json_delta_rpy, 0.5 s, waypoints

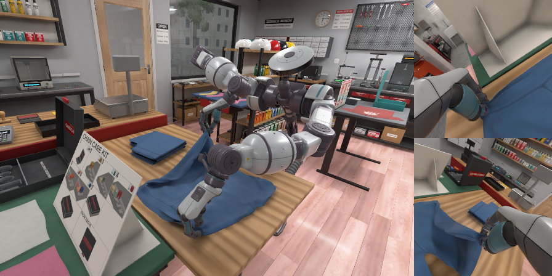R 714 -92 198, 7 3 -100, 41 -91 0, 0, tips 24 62 150, 30 82 154, 7 55 152. L 1080 193 36, -9 0 -100, -100 1 9, 0, tips 22 -45 154, 32 -63 155, 5 -58 154. Base. Camera 1432 557 572, -67 -63 -39, -69 72 5

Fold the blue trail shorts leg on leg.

{"right": {"position": {"x": -13.6, "y": -63.2, "z": -33.5}, "rotation": {"roll": -1.2, "pitch": 1.3, "yaw": -2.5}, "thumb": {"thumb_x": 1.6, "thumb_y": 18.9, "thumb_z": -9.5}, "index": {"index_x": -0.4, "index_y": -14.4, "index_z": -4.7}, "middle": {"middle_x": 0.0, "middle_y": -4.3, "middle_z": -2.2}}, "left": {"position": {"x": -0.2, "y": 0.0, "z": 0.5}, "thumb": {"thumb_x": 3.3, "thumb_y": -31.7, "thumb_z": -12.9}, "index": {"index_x": -3.5, "index_y": 20.1, "index_z": -9.0}, "middle": {"middle_x": 1.7, "middle_y": 6.9, "middle_z": -4.0}}, "base": {"forward": -0.1, "left": -0.1, "turn_left": 0.0}}
